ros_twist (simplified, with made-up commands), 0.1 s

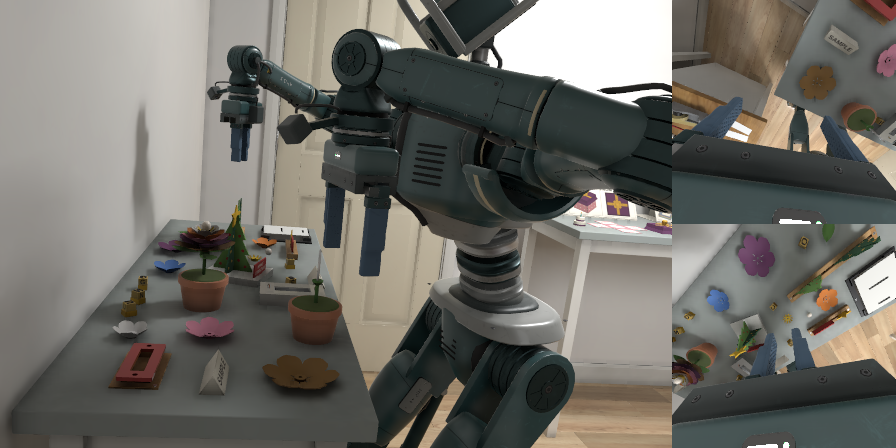R 361 -410 235, 0 0 -100, -58 -81 1, 23. L 339 304 207, 0 1 -100, 4 -100 -1, 110. Base. Camera 564 918 367, -31 -93 -20, -95 30 9

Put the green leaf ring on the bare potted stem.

right_twist: {linear: {x: 0.046, y: -0.215, z: -0.025}, angular: {x: -0.03, y: -0.01, z: -0.72}}
right_gripper: {position: 0.023}
left_twist: {linear: {x: 0.000, y: 0.000, z: 0.000}, angular: {x: 0.00, y: 0.00, z: 0.00}}
left_gripper: {position: 0.110}
cmd_vel: {linear: {x: 0.000, y: 0.000}, angular: {z: 0.00}}
